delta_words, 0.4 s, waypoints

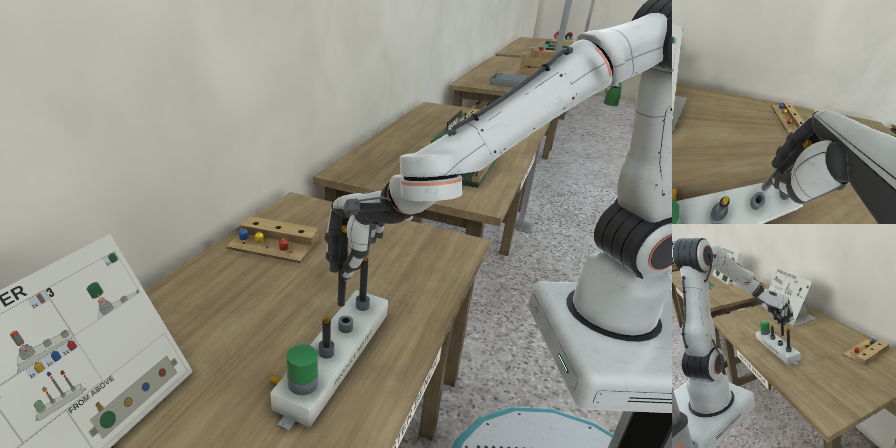R 19 507 769, -18 98 3, -43 -10 90, 5, tips 21 53 176, 34 77 178, 9 81 178, -14 61 80, -31 60 72. Base. Camera 697, 0 48 88, 100 -1 0

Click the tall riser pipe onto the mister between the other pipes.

R right 6 down 12 near 13 tipnear 1 tipright 1 close 5t501513496i499494498m500492497r500500500l501500500 B500500500
